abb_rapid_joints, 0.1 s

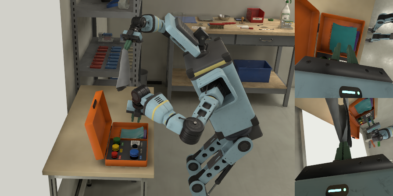R joints 152 44 -96 96 -52 54 -14, 547 -93 380, 33 71 -62, -91 42 0, 2. L joints 84 68 -42 115 -82 87 -48, 464 295 124, 13 -42 -90, -99 0 -14, 20. Torso joints 393. Base. Camera 379 2057 1052, 1 -91 -41, -100 -3 3
T_ROB_R: MoveAbsJ [152.1,44.1,-96.4,95.6,-52.4,54.2,-13.8], vmax, fine, tool0;
T_ROB_R: g_MoveTo 1.5;
T_ROB_L: MoveAbsJ [83.9,67.6,-42.1,115.3,-81.8,87.0,-48.0], vmax, fine, tool0;
T_ROB_L: g_MoveTo 20.0;
Set_torso [393.0];
Set_base [0.0,0.0,0.0];

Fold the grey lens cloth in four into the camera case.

T_ROB_R: g_MoveTo 2.1;
Set_base [0.1,0.2,0.0];
